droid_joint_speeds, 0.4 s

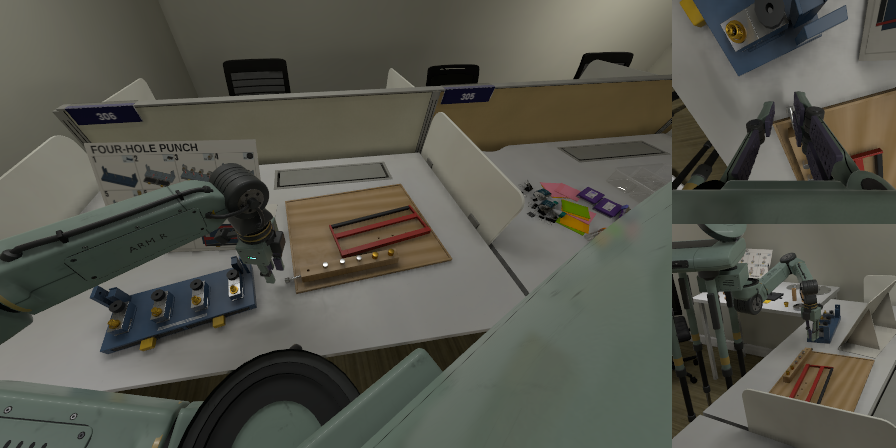R joints -61 107 80 138 -108 -84 50, 536 -58 71, 1 0 -100, 80 -60 0, 24. Torso joints 565. Base. Head -32 48. Camera 223 -42 543, 57 -36 -74, -53 -85 0

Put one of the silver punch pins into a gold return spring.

[0.13, 0.06, 0.16, 0.01, 0.07, 0.14, -0.67, 0.80, 0.000, 0.000, 0.000, 0.000, 0.00, 0.00]
